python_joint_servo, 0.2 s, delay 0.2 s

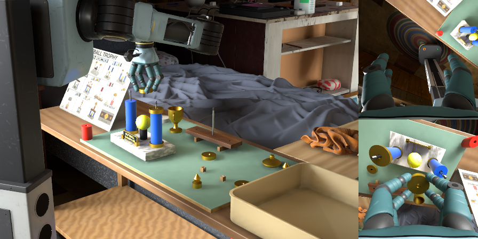R joints 71 40 -76 103 76 -94 -11, 464 -144 209, -1 -1 -100, 32 95 -1, 25, tips 19 -20 130, 19 22 131, -19 21 130, -19 -21 131. L joints 125 58 -98 109 -65 104 -37, 410 237 443, 0 0 -100, 0 -100 0, 112, tips 19 66 131, 19 -66 131, -19 -66 131, -19 66 131. Torso joints 778. Base. Camera -1089 -791 654, 90 31 -31, 32 -95 0
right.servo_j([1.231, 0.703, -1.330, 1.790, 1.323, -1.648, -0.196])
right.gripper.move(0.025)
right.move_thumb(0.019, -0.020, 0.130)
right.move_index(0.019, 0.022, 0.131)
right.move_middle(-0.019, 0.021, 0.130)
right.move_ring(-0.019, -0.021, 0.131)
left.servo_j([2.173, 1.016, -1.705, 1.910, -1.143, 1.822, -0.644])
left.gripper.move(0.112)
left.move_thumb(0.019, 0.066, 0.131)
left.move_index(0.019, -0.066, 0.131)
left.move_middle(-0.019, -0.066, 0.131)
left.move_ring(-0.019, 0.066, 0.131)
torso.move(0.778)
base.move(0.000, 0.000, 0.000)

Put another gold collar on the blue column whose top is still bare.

right.servo_j([1.264, 0.500, -1.347, 1.655, 1.308, -1.659, -0.108])
right.gripper.move(0.011)
right.move_thumb(0.019, -0.009, 0.126)
right.move_index(0.019, 0.001, 0.123)
right.move_middle(-0.019, 0.005, 0.125)
right.move_ring(-0.019, -0.001, 0.124)
left.servo_j([2.175, 1.016, -1.703, 1.909, -1.141, 1.823, -0.643])
